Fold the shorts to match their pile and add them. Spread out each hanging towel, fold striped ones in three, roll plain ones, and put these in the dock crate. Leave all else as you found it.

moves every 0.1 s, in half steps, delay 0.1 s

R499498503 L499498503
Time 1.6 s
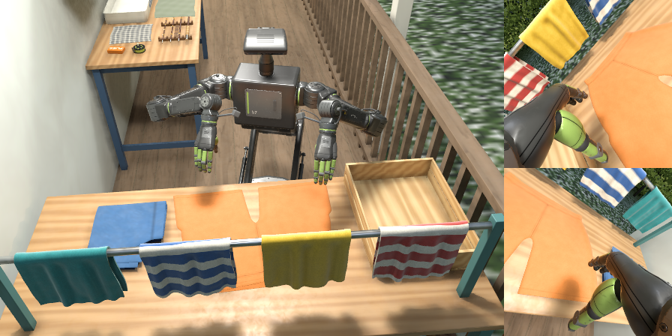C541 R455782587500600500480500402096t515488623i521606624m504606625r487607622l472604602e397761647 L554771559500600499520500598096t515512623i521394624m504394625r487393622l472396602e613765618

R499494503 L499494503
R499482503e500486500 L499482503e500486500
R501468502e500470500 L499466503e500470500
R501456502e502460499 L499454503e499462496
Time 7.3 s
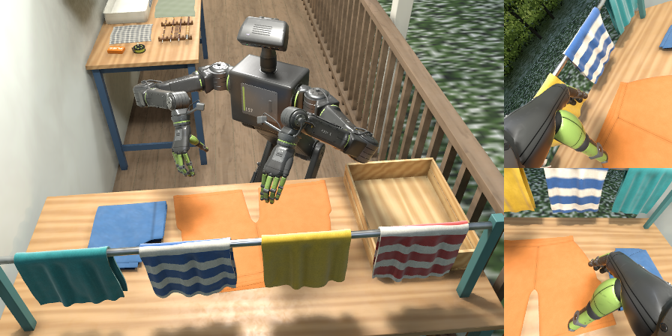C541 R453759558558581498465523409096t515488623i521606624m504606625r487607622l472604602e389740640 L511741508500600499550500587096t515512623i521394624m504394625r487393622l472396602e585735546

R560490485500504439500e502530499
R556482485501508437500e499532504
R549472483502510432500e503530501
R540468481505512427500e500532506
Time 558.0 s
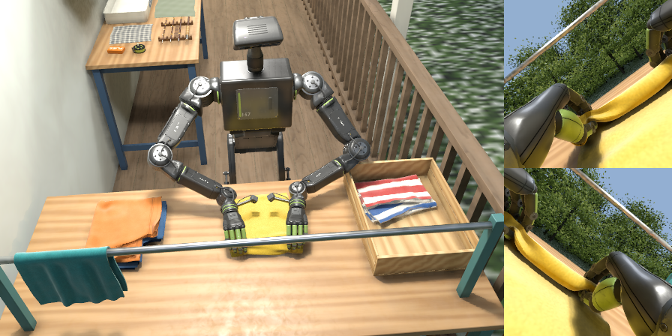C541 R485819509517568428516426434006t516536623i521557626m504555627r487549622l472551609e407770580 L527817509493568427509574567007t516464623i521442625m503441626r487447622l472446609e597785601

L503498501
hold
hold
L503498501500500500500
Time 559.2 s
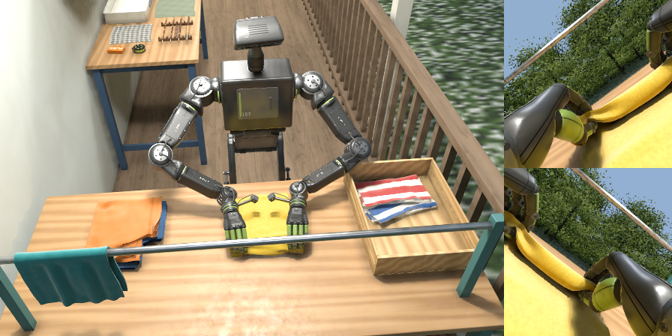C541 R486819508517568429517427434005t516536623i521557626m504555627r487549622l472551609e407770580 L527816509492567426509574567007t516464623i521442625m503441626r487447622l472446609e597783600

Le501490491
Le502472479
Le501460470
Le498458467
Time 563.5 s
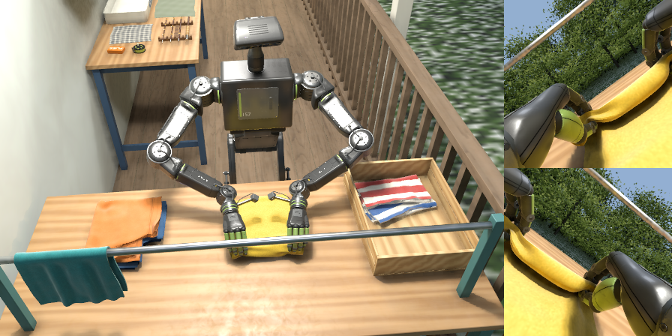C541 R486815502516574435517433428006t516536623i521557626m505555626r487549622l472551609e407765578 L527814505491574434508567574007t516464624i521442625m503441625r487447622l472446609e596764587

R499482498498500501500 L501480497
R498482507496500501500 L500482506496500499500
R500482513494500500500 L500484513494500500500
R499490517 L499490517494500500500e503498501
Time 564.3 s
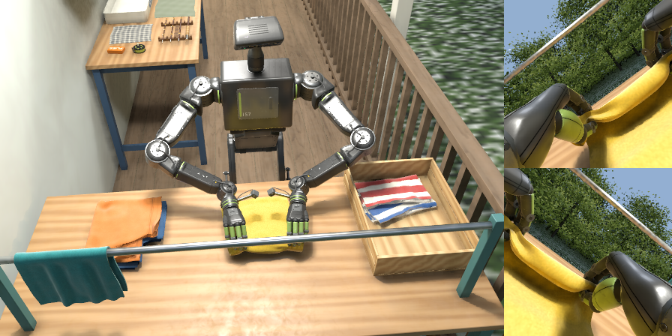C541 R485812507516571431516429431006t516536623i521557626m504555626r487549622l472551609e405766579 L527811509492571430508571570007t516464623i521442625m503441625r487447622l472446609e598764588

R498508520 L500506519
R499510517498500501500e503506501 L499510517498500501500
R500512513496500501500e506504498 L498514515498500501500
R499514511 L499516511
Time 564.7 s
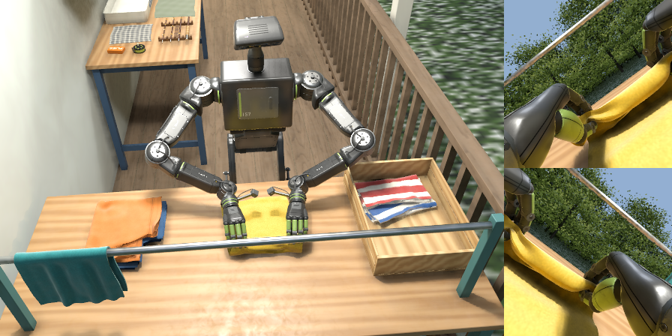C541 R485814510516569430517428433006t516536623i521557626m504555626r487549622l472551609e405767580 L527813513492569429508572569007t516464623i521442625m503441625r487447622l472446609e598766589

R499516509 L500516506
R499514504 L500514506
R501512504 L499510504
L501504502
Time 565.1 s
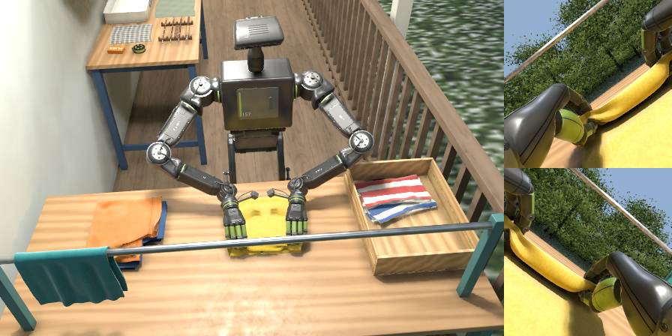C541 R485818511516569430517428433006t516536623i521557626m504555626r487549622l472551609e406770580 L526817514492569428508572569007t516464623i521442625m503441625r487447622l472446609e597768590

hold
R498498501
hold
hold
R499500504508500500500i499492497 L501500504508500500500i500506498
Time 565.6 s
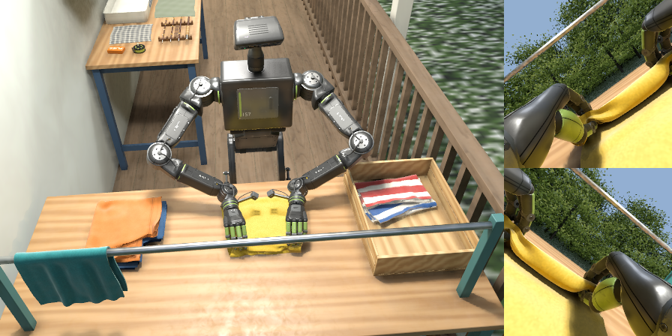C541 R485818511516569430517428433006t516536623i521557626m504555626r487549622l472551609e406770581 L526817514492569428508572569007t516464623i521442625m503441625r487447622l472446609e597768590

R499500509519498500500t500502500i500498499m499501499r499507501l498507501 L500500506516502499500t499498499i500500499m501499499r500495501l499494501e504478492
R499498509521498502500t499489501i500511500m499512499r500517501l497518502 L500498506521502500500t499511500i500488500m501488500r500484501l499483502
R498498507521498502500t499481501i500517499m500517499r499526500l499524500 L500498508523502501500t499519501i500481500m500483500r500481500l499479501
R500496506523498501500t499480500i500520499m500520499r501519499l502522499 L502496506523502501500t499520501i500481500m500484500r501480499l500484500
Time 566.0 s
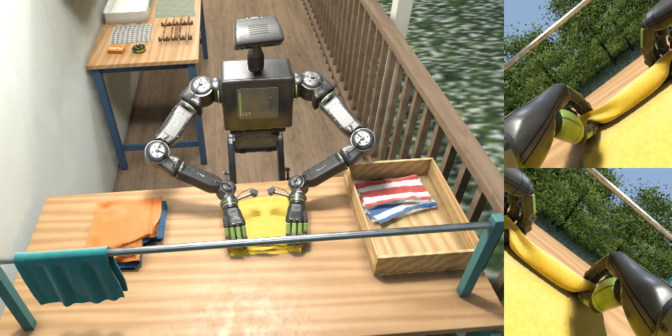C541 R485819513516579441518439423024t515527624i521566626m504565626r487565623l470566611e404766580 L527818515491579439509561579026t515473624i521432625m504431625r487434623l471431611e599764589

R500494506523498501500i500513500 L499494504521502502500i500489500m500490500l501488498
R500496506521498502500t500491500i500506500r501506499l502507499 L500496506521502502500
R500498506521498502500t500493500i500501500e501470489 L500496506523502501500t500505500l501496499
R498498507523498501500 L502496506523502501500t500505500
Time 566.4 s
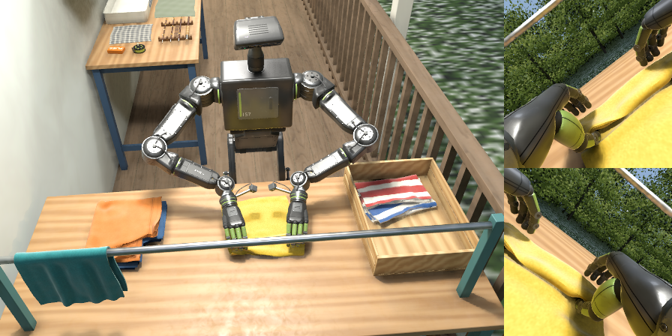C541 R485819514516589457520454413049t515515624i521579625m504579625r488578622l473580609e403760578 L527818516489589456510545589049t515485624i521421625m504421625r488421622l472419609e600758588

R498496507523498501500 L502496506521502502500i500501500
R498496507521498502500 L500494508521502502500e500468492
R498494507521498502500t500498501 L500494508521502502500t500499500e496462489
R499494509521498502500t500501501i500499500r500497500l500497500 L501494510523502501500t500498500e497464490
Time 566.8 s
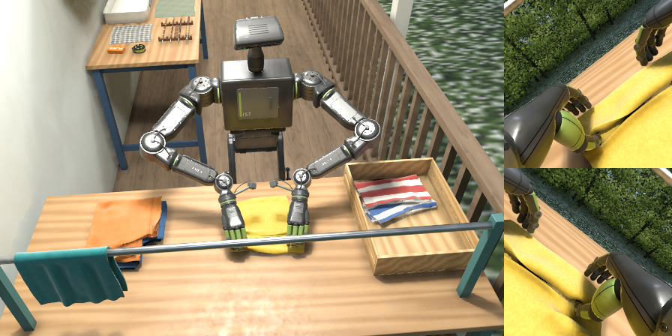C541 R484819516516594471521468408052t515512624i521579625m504579625r488579622l473581609e402754577 L527817518488594469510532594051t515487624i521422625m504421625r488421622l472419609e600751586

R497494511521498502500t500507500i500497500m500499500r500495500l500495500 L502494512521502500500
R499494509t501512499i500495500m500498500 L500492508513502500500
R499496504504500501500t501513498i500494499m500497499r500497500l500497500 Lt500499500
Rt500508499m500496500r500497500l500497500 L501498502
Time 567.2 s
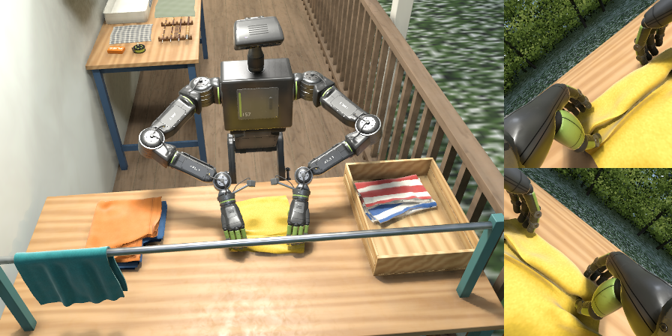C541 R484818518515597481522478405039t516522624i521574625m504577625r488574622l473576609e403750576 L527817520487597479512522597049t515486624i521422625m504421625r488421622l472419609e600747585

Rt500503500i500497500m500496500r500496500l500496500
Rt499499500r500496500l500496500
Rm500498500r500496500l500496500
Rt500498500r500497500 Lt500502500i500498500m500498500r500498500l500498500
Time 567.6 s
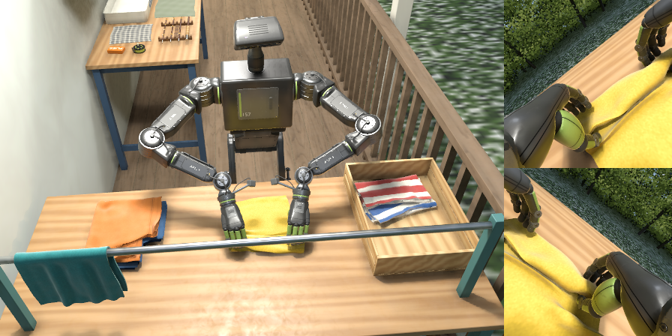C541 R484818518515597481522478405033t515524623i521571625m504573625r488569622l473571609e403750576 L527817520487597479512522597049t515485624i521422625m504421625r488421622l472419609e600747585

R499492498t500496501i500502500m500502500r500502500l500502500 L501494502
R499488496503500501500t500491501i500508500m500507500r500510500l500510500 L501490502504500499500m500499500
R499482498507498502500t500488501i500511500m500510500r500515500l500515500 L499484503508500500500
R503478501511498501500i500509500r500512500e510466491 L497482503511500501500
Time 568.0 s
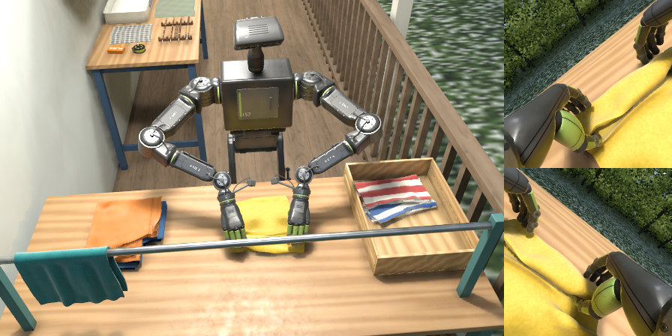C541 R484816517514598484523481405047t515516624i521578625m504579625r488577622l472580610e403748575 L527816520488598482512519597052t515487624i521420625m504420625r488419622l472417609e600745585

R504476507515498502500i500505500e510462491 L495482510515500502500
R504478513519498500500 L494486514519502500500
R504484520520498502500l500501500 L493488519519502500500
R505488522520498502500 L493490519519502500500
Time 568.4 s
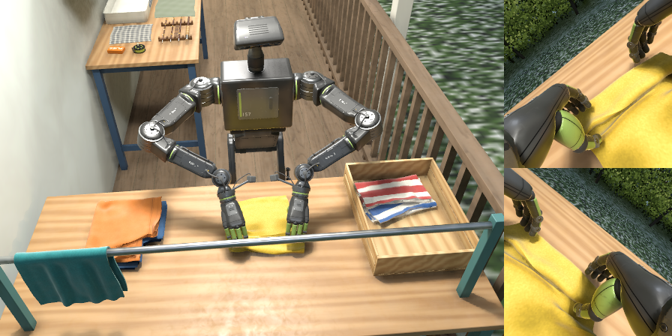C541 R484813520513599496524493403057t515511625i521583625m504583625r488583622l472585609e404740574 L526813523487599495512507599052t515487624i521420625m504420625r488419622l472417609e599740584

R507492523521498502500 L491494519521502502500
R505498522521498502500 L493498517521502502500
R504502520520498502500 L494504514520502502500
R502506514517498501500 L497506511517502501500e484488490
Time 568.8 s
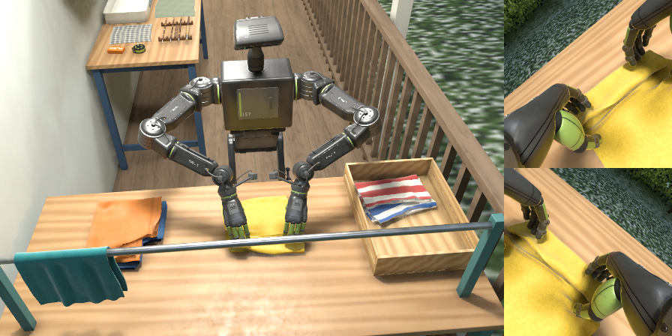C541 R485812525512599512526509404057t515511624i521583625m504583625r488583622l472586609e406737573 L524813527486598511514491599052t515487624i521420625m504420625r488419622l472417609e597737583

R500512508511500501500 L498508507511500501500
R499520504 L499510504
R499520504 L501512504
R501512502 L501506502
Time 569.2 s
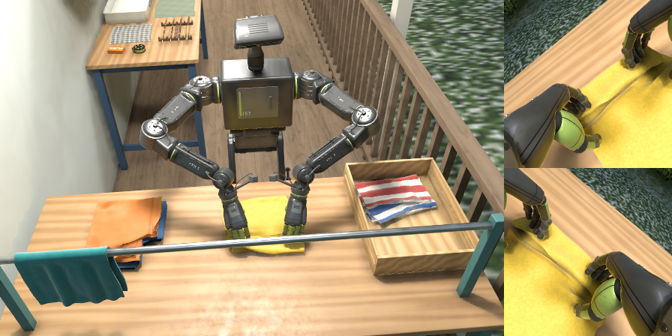C541 R485816526512598517526514404057t515511624i521583625m504583625r488583622l472586609e407738572 L524816528486598516514486598052t515487624i521420625m504420625r488419622l472417609e596736582

R501504502
hold
L501498502
hold
R501500502 L501500502
R501506504 L499504503
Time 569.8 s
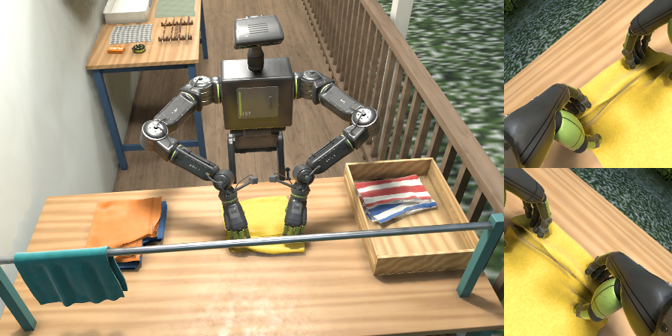C541 R485817526512598517526513404057t515511624i521583625m504583625r488583622l472586609e407739572 L524816528486598515514487598052t515487624i521420625m504420625r488419622l472417609e596737582

R501512504 L497508505
R501510504 L497508505
R501506504
Rm500501501 L501500502
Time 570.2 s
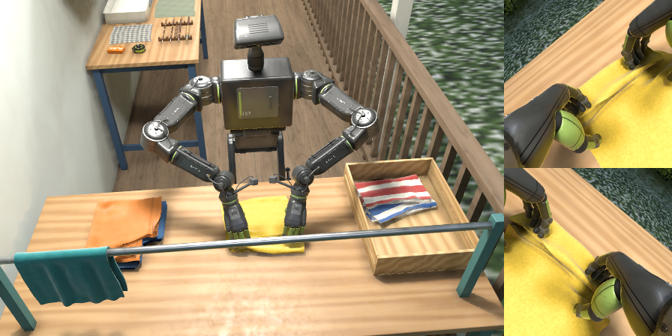C541 R486819526512598517526513404057t515511624i521583625m504583625r488583622l472586609e408740572 L524818528486598515514487598052t515487624i521420625m504420625r488419622l472417609e595738582

Rr500501500 Lm500499500
hold
L501502502
Li501500500
hold
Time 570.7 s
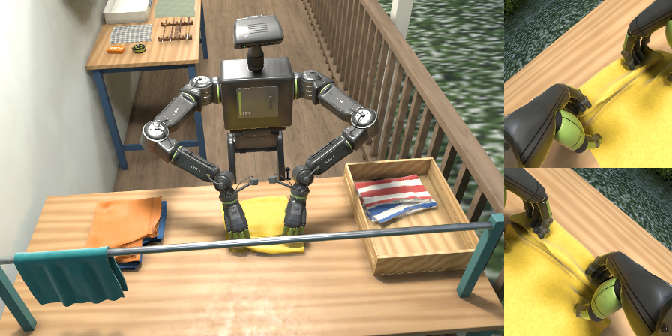C541 R486819526512598516526513404057t515511624i521583625m504583625r488584622l472586609e408740572 L524818528486598515514487598052t515487624i521420625m504420625r488419622l472417609e595738582

Rm501501500
Lm499499501
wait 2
R501502502 Li499500500
R500504500 L500502500
R501502496 L501502496
R501502491 L501502491m500498501
R501502489 L502502487
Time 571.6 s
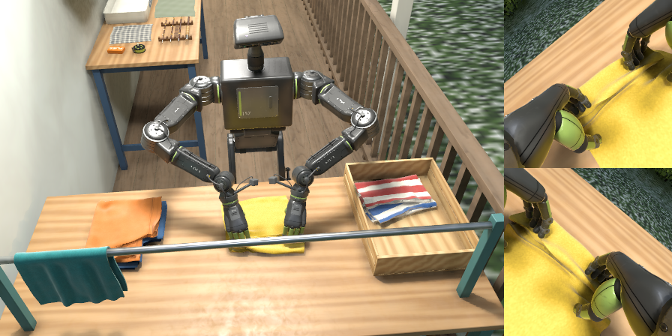C541 R486819525512598516526513404057t515511624i521583625m504583625r488583621l472586609e409741572 L524818527486598515514487598052t515487624i521420625m504420625r488419622l472417609e595738581

R500504487 L500502487
R500504487i499501500m499502501r499502500 L501500489m500499500
R499502490 L501502489
R499504490 L500502487
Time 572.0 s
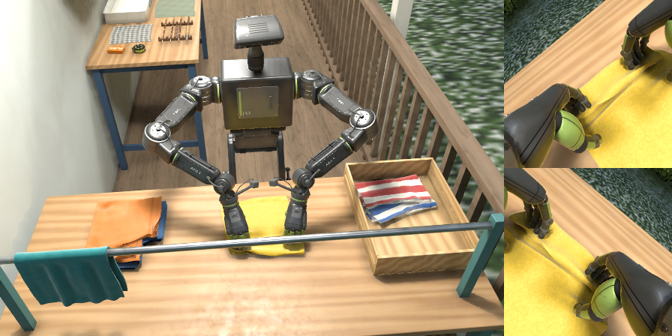C541 R486819522512598516526513404057t515511624i521583625m504582625r488583621l472586609e410741571 L524818525486598515514487598052t515487624i521420625m504420626r488420621l472417609e594739581

R500504487m500503500 L500502487i501500500
R500504487r499503501 L500502487i501499500
R498504488 L500502487r499498500
R498504488 L501502489m500498500
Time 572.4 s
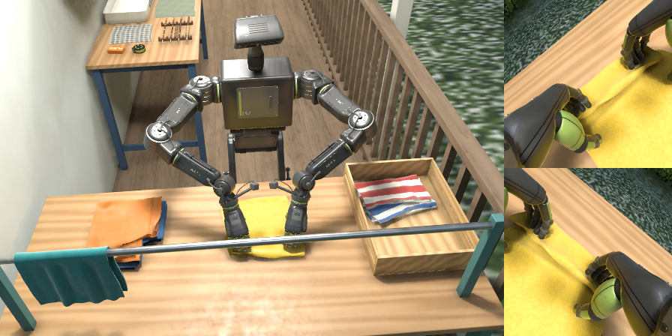C541 R486819519512598516526513404057t515511624i520583625m504583625r487583622l472586609e411741571 L524819521486598515514487598052t515487624i521420625m504420625r488420621l472417609e592739580

R498504488i501501501m500503501 L501502489
R499504490 L501504489
R500504492i501501500 L500504492
hold
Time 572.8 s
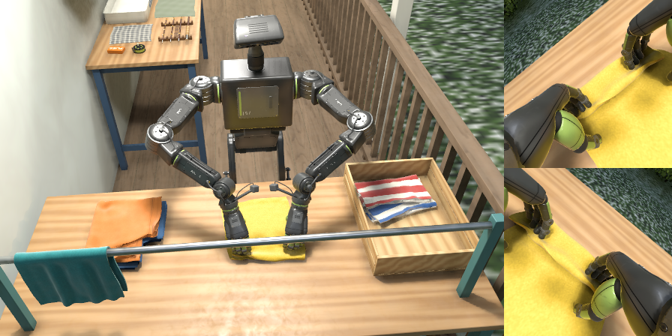C541 R486819517512598516526513404058t515511624i521583626m504583625r487583622l472586609e412742570 L524819519486598515514487598052t515487624i521420625m504420625r487420621l472417609e591740579

Li500499501m500497501r500498501
Rr500503500
Ri500501500 L501502502i499499500
Lr500497500
R500504500500500500500t500512500i500488500m500489500r500489500l500489500 L501500502499500498500t500489500i500511500m500510501r500510500l500511500
R501500502497500499500m500488500r500488500 L501496502496500499500t501490499i500505500m500502500r500506500l500506500
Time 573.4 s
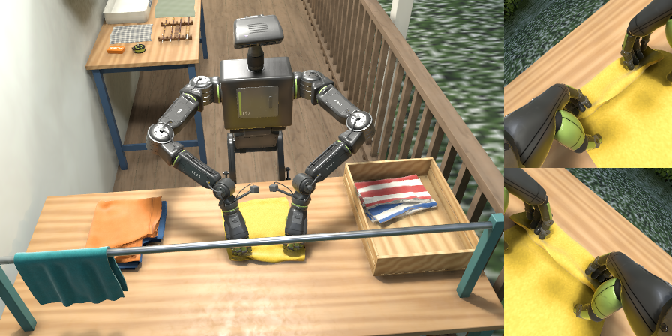C541 R486819516512598516526513404057t515511625i521583626m504583625r488584622l472586609e412742570 L524819519486598515514487598052t515487624i521420625m504420625r487419622l472417609e591740579

R501496504493500498500t500511500i500488500m500488500r500488500l500490500 L501494502494500500500t500496500m500504500r500504500
R501494504489500499500t500504499i500497499m500498499l500494500 L500492500489500499500t500497500i500505499m500505499r500505500l500503500
R501494502487500498500t501516496i499491498m500495499r500494500l500494500 L500492500485500498500i500505500m500505500
R498496501487502498500t500503499i500497499m500498499r500494500l500493500 L500494500485500498500t500497500m500505500r500504500
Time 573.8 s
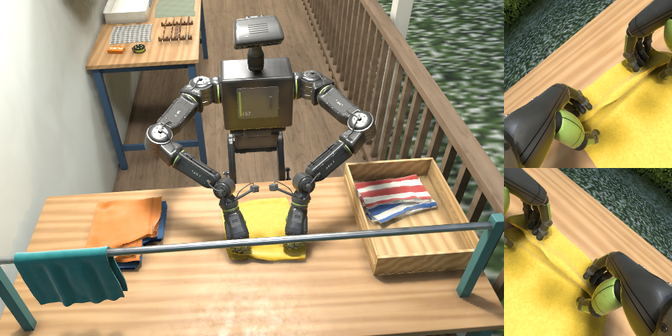C541 R487819516512599510526506404033t515523624i521571625m504572625r488571622l472573610e411742571 L524818518487599508514494599036t515479624i521428625m504428625r487428622l472425609e593740580

R497498499485502498500t501514496i500491498m500494499 L501498497485500498500t501487497i500506498m500503499r500505500l500505500
R499500496485502498500t500499501i500501501m500500501 L501500496485498498500t500499500i500501500m500500501r500501500l500502500
R498502494485502498500t499494502i500504501r500504500l500504500 L500502494483498499500t501489498i500507499m500503500r500505500l501506500
R498502494485500498500t499490503 L500502494484498501500t499505501i500497501m500500501r500498500l501498500
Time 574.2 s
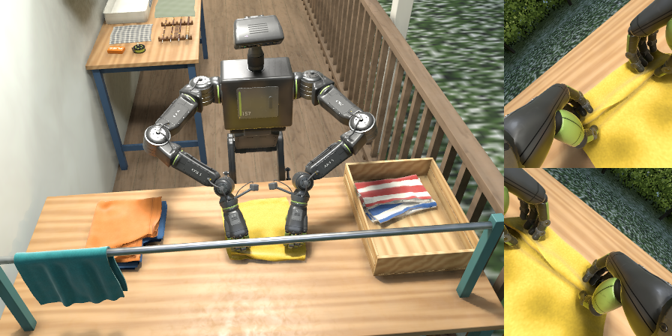C541 R487819514514599498525495403018t516533622i521565624m504568625r488565622l472567610e409745572 L524818516488599496513505599025t516472623i521433625m504430625r487432622l472430609e594743581

R498502494483500499500 L501502496485498500500
R498504494483502499500 L503504495485498498500
R499504496485502498500 L503502495483500499500m500499500
R499502496485502498500 L501502497483500499500e503516503
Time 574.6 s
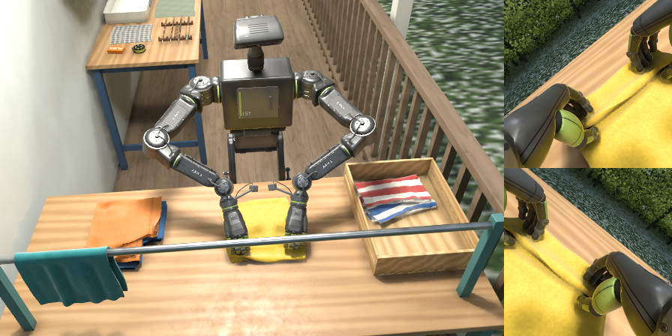C541 R486820512515598486524483404030t515525624i521570625m504569625r488570622l472572610e407750574 L525819514488598485512517598029t515475624i521431625m504431626r487431622l473428609e595747582

R497504499487502500500e499516503 L500504500487498500500
R499508503489500499500 L500508500491498499500
R499508503 L500506500494500500500
R499506503498500501500
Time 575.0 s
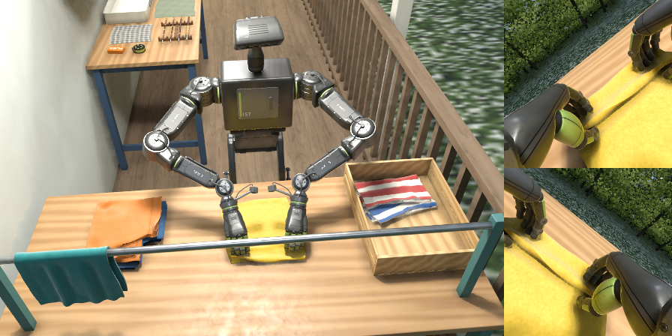C541 R486821512516596477523474406029t515525624i521570625m504569625r488570622l472572610e406753575 L525820513489596476511525596030t515475624i521430625m504431626r487430622l473428609e596750583

hold
hold
Lt500501501
Rt500505500i500496500m500495500r500495500l500495500 Lt500496501i500505500m500506500r500506500l500505500
R499504498 L499500498503500501500
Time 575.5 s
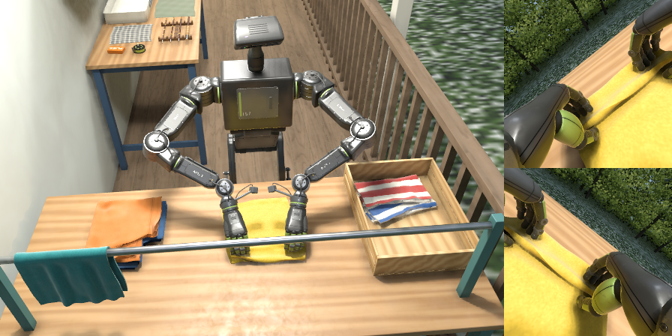C541 R486821512515596477523474406029t515525624i521570625m504569625r488570622l472571610e406753574 L525820513488596475512526596030t515475624i521431625m504431626r487430622l473428609e596750583

R499502496500502500500t500505500i500496500m500494500r500495500l500494500 L500498494t500494500i500505500m500506500r500506500
R499502496496502499500t499504500i500496500m500494499r500495500l500494500 L501498496496500501500t500494500i500505500m500506500r500506500l500505500
R497502499489502499500t499504500i500496500m500494499r500495500l500494500 L502500499487498500500t500494500i500505500m500506500r500506500l500505500
R496502501485502500500i500496500m500494500r500495500l500494500 L503500503485498498500t500494500i500505500m500506500r500506500l500505500
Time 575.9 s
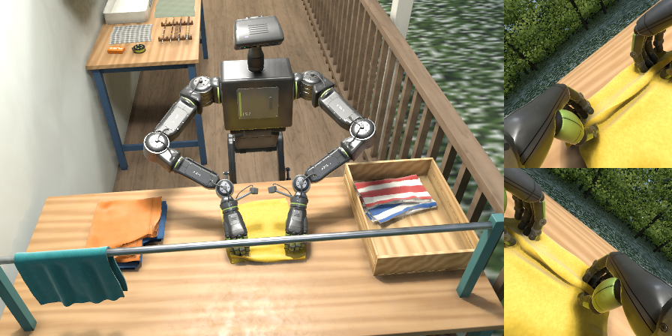C541 R486821510515596475522472407017t515531624i521564625m504562625r488563622l472564610e406755575 L525820512488596474511527596017t515469625i521437626m504438626r487439622l473435609e596752583

R496504501485502500500t500504500i500496500m500495500r500495500l501493500 L501500504485498498500t500493499i500506500m500507499r500506499l500505500
R496504501485502498500t500504500i500496500m500495500r500495500l501493500 L501502504485498498500t500492499i500506500m500507499r500506499l500505500
R496504501485502498500t499504500i500495500m500494499r500495500l500493499 L503502503483498499500t499493499i500507499m500508499r500506500l500505500
R496504501485502500500t499505500i500495500m500494500r500494500l500494499e499516504 L503502503485498498500t499497499i500509499m500508499r500505500l500505500
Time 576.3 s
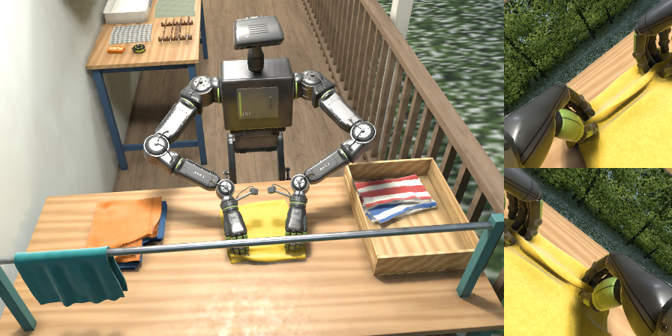C541 R486821510516592464521461410010t516535625i521561626m504558626r488557622l473555610e405760577 L525820512489592463510538592010t516467626i521441627m504442627r487445622l473441609e597756585

R496506501485502500500t499505500i500494500m500494500r500494500l500495500 L503502503485498498500i500509499m500503498r500506500l500505500
R496506501485502500500i500493499m500493499r500494500 L503504501485500500500i500509499r500506499l500505500
R496508499487502500500t499502499i500491499m500492498r500494499 L503504501485498500500t498495499i500508498m501503498l500506500
Rt499508498i499494498m500495498 L503504501491498499500t499488497i499507497m501507498
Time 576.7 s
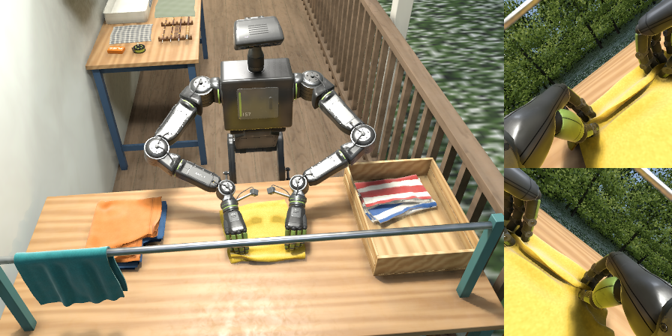C541 R486821510516587454520451415006t516535626i522558627m504554627r488550622l472550610e405763578 L525819512489588453510548587008t517468626i522446627m504444626r487451622l472447609e597761586

R496508499498502501500t500515495i499491497m501494497 Lt499481494i499509496m501508497
Rt501522493i499489495m501493496 Lt500477492i498512495m500509497
R496508499500500500500t501523492i499488495
hold
